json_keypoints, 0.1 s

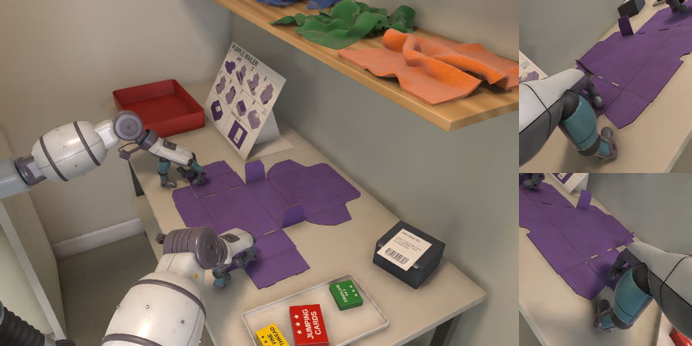R 522 -62 4, 12 6 -99, 90 42 14, 29, tips 24 24 134, 24 93 137, 9 55 93. L 521 327 3, 12 -5 -99, -90 42 -13, 30, tips 23 -24 134, 24 -93 137, 8 -55 93. Base. Camera 264 -706 779, 36 73 -58, 89 -45 -1
{"right": {"points": [507.3, -68.9, 122.5, 499.9, -71.9, 0.2, 544.2, -51.3, 7.0], "thumb": [23.7, 24.2, 133.9], "index": [24.2, 93.3, 136.6], "middle": [8.8, 54.7, 92.9]}, "left": {"points": [507.0, 332.1, 122.2, 499.1, 336.9, 0.0, 543.7, 316.2, 6.4], "thumb": [23.2, -23.7, 133.7], "index": [24.1, -93.0, 136.9], "middle": [8.2, -54.6, 92.9]}, "base": [0.0, 0.0, 0.000]}

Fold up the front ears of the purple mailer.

{"right": {"points": [508.3, -63.5, 122.4, 500.6, -66.8, 0.0, 546.6, -45.4, 7.3], "thumb": [24.4, 22.3, 135.0], "index": [23.7, 93.0, 135.8], "middle": [8.8, 54.7, 93.0]}, "left": {"points": [507.2, 327.1, 121.1, 499.6, 331.7, -1.2, 545.1, 310.7, 5.6], "thumb": [24.1, -22.5, 134.9], "index": [24.3, -92.1, 137.3], "middle": [8.1, -54.6, 92.9]}}
